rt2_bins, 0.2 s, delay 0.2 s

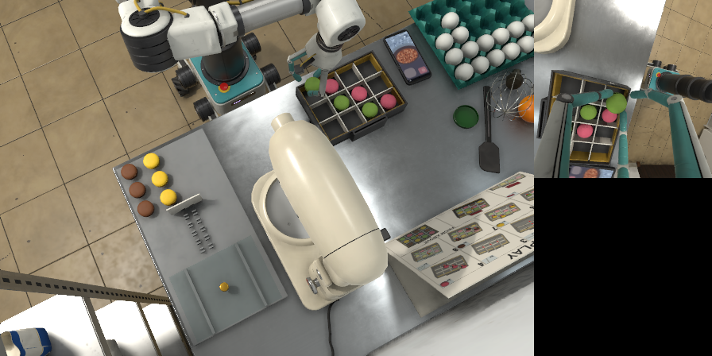R 496 63 102, -13 -13 -98, -95 29 8, 41, tips 0 -29 200, 19 12 198, -25 15 199. Base. Camera 966 -275 1189, -26 11 -96, 48 88 -3

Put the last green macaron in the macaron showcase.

0 128 128 124 128 128 128 217 128 128 128 128 128 128 128 128 128 128 128 128
